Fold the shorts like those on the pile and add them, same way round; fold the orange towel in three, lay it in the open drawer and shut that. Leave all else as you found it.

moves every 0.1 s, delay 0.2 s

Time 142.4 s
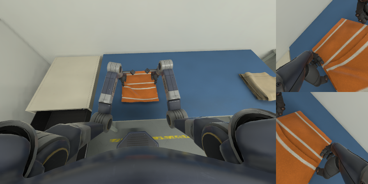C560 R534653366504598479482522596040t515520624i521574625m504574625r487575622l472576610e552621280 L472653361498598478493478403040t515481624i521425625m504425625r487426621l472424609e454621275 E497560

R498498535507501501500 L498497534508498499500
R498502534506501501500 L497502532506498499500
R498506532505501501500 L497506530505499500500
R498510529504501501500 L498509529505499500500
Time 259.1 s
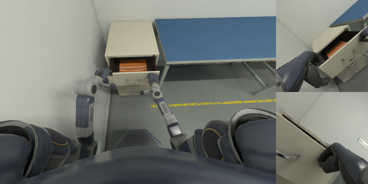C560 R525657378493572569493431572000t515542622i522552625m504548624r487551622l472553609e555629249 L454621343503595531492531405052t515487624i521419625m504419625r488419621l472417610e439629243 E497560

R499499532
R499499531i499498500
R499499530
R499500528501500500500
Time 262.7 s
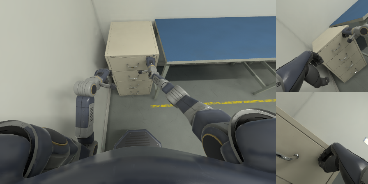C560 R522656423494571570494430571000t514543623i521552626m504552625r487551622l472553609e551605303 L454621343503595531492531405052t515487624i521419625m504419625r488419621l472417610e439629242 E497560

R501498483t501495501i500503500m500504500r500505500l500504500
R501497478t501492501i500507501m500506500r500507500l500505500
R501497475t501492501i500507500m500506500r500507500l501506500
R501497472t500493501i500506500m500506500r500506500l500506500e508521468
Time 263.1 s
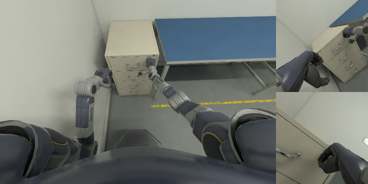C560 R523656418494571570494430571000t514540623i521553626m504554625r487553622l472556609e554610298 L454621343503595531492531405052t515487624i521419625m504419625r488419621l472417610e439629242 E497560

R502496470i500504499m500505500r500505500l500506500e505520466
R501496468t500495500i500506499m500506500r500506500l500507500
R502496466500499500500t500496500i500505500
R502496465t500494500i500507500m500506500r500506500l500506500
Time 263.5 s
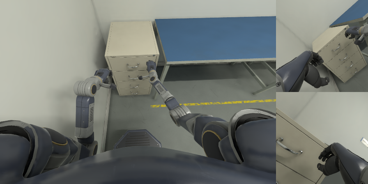C560 R523655406494571570494430571014t515532624i521560625m504561625r487561622l472563609e557620283 L454621343503595531492531405052t515487624i521419625m504419625r488419621l472417610e439629242 E497560

R503495465
R502495465t500494500i500507500m500507500r500507500l500507500
R502495466i500504500m500504500r500504500l500504500
R502495466500499500500t500493500i500507500m500507500r500507500l500507500
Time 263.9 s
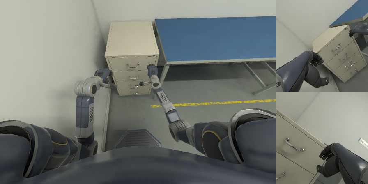C560 R525653391493571570494430571026t515526624i521567625m504567625r487568622l472570609e556627266 L454621343503595531492531405052t515487624i521419625m504419625r488419621l472417610e439629242 E497560

R503495467t500496500i500504500m500504500r500504500l500504500
R503495468t500493500i500507500m500507500r500507500l500507500
R503495470499500500500t500496500i500503500m500504500r500504500l500503500
R503496472t500493500i500506500m500506500r500506500l500506500
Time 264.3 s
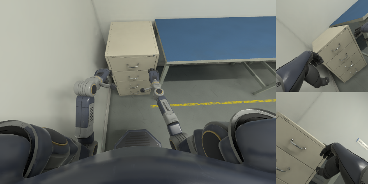C560 R526651377493571570493430571040t515520624i521574625m504574625r487575622l472577610e555629250 L454621343503595531492531405052t515487624i521419625m504419625r488419621l472417610e439629243 E497560

R502496475t500496500i500503500m500503500r500503500l500503500
R502496478t501495500i500505500m500505500r500505500l500505500
R502497482
R501498489
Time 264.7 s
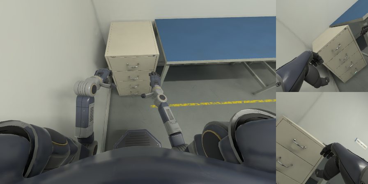C560 R527650366493572569493430571051t514514624i521579625m504580625r487580622l472582610e554628238 L454621343503595531492531405052t515487624i521419625m504419625r488419621l472417610e439629243 E497560

hold
hold
hold
hold
hold
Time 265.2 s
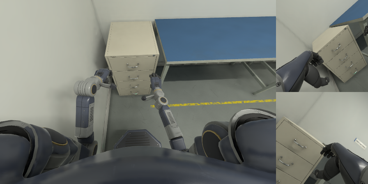C560 R527649362493572569493430571057t515511624i521582625m504583625r487583622l472585610e554628233 L454621343503595531492531405052t515487624i521419625m504419625r488419621l472417610e439629243 E497560

R499500500
hold
R500500500
hold
hold
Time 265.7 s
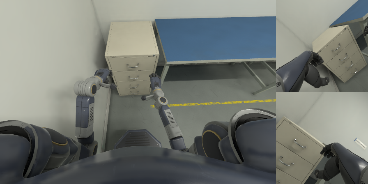C560 R527649362493572569493430572057t515511624i521582625m504583625r487583622l472585610e554628233 L454621343503595531492531405052t515487624i521419625m504419625r488419621l472417610e439629243 E497560

hold
hold
hold
hold
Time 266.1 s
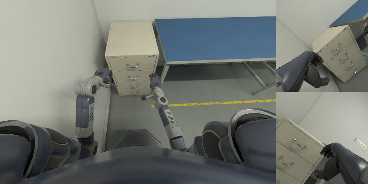C560 R527649362493572569493430572057t515511624i521582625m504583625r487583622l472585610e554628233 L454621343503595531492531405052t515487624i521419625m504419625r488419621l472417610e439629243 E497560

hold
hold
hold
hold
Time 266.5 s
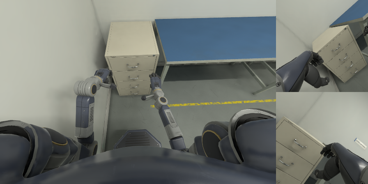C560 R527649362493572569493430572057t515511624i521582625m504583625r487583622l472585610e554628233 L454621343503595531492531405052t515487624i521419625m504419625r488419621l472417610e439629243 E497560

done
